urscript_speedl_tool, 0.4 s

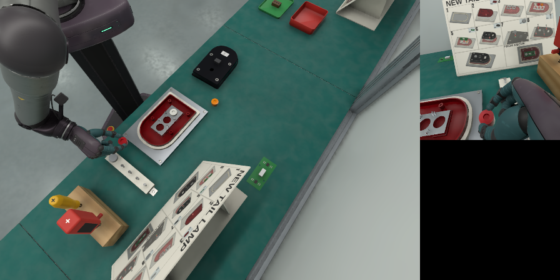R -296 669 276, 61 71 35, 50 -1 -86, 12, tips 15 28 124, 15 66 125, 7 44 68, -10 40 61, -21 40 54. Base. Camera 753, 0 92 39, 100 0 0

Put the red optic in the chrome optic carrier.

speedl(in_tool([0.164, -0.020, 0.165, 0.30, -0.01, -0.29]), a=5)
rq_move(255)
set_thumb([0.000, 0.000, 0.000])
set_index([0.000, 0.000, 0.000])
set_middle([0.000, 0.000, -0.007])
set_ring([0.000, 0.001, -0.003])
set_little([-0.001, 0.000, -0.006])
set_base([0.000, 0.000, 0.000])
